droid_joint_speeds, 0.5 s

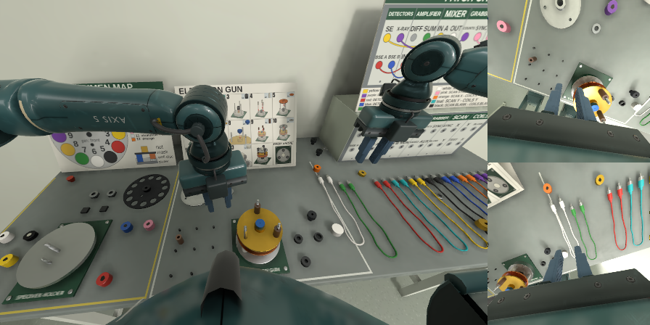R joints 122 69 -110 111 104 -96 49, 401 -335 191, 0 0 -100, -14 -99 0, 23. L joints 102 22 -92 118 -79 87 -73, 330 27 148, 0 -1 -100, 20 -98 1, 26. Torso joints 381. Base. Camera 112 -7 465, 73 -6 -68, -9 -100 0

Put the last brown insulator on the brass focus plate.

[0.00, 0.00, 0.00, 0.00, 0.00, 0.00, 0.00, 0.79, -0.16, 0.66, -0.25, 0.41, -0.34, -0.14, -0.24, 0.73, -0.002, 0.000, 0.000, 0.000]
